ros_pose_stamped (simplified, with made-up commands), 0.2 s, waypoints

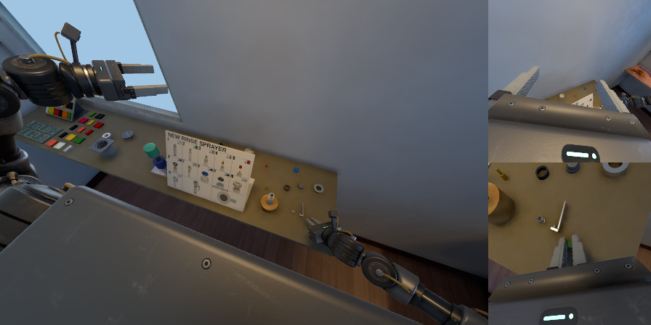R 413 -180 870, 54 35 -76, 54 -84 0, 11. L 446 395 1381, 79 -57 -25, -59 -81 -2, 110. Camera 119 25 1602, 55 20 -81, 34 -94 0
right_pose: {position: {x: 0.4134, y: -0.1797, z: 0.8697}, orientation: {x: -0.901, y: -0.264, z: -0.329, w: 0.099}}
right_gripper: {position: 0.0113}
left_pose: {position: {x: 0.4463, y: 0.3954, z: 1.3812}, orientation: {x: 0.749, y: -0.250, z: 0.586, w: 0.183}}
left_gripper: {position: 0.1100}

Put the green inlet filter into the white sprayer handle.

right_pose: {position: {x: 0.4110, y: -0.1800, z: 0.8876}, orientation: {x: -0.901, y: -0.264, z: -0.329, w: 0.099}}
right_gripper: {position: 0.0090}
left_pose: {position: {x: 0.4462, y: 0.3955, z: 1.3812}, orientation: {x: 0.749, y: -0.250, z: 0.586, w: 0.183}}
